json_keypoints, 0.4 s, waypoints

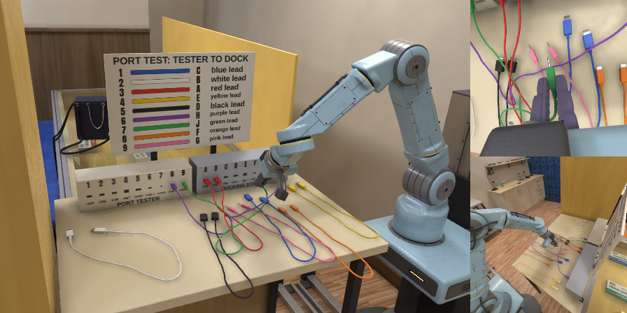R 554 -140 111, 16 -56 -82, -99 -12 -11, 9. Base. Camera 1055 758 599, -39 -84 -38, -91 41 5
{"arm": {"points": [535.2, -73.3, 209.2, 568.2, -138.3, 112.8, 539.7, -141.7, 109.7]}, "base": [0.0, 0.0, 0.000]}

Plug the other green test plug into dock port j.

{"arm": {"points": [410.5, -132.9, 191.2, 430.9, -201.3, 94.2, 411.0, -201.9, 92.4]}, "base": [0.0, 0.1, 0.000]}
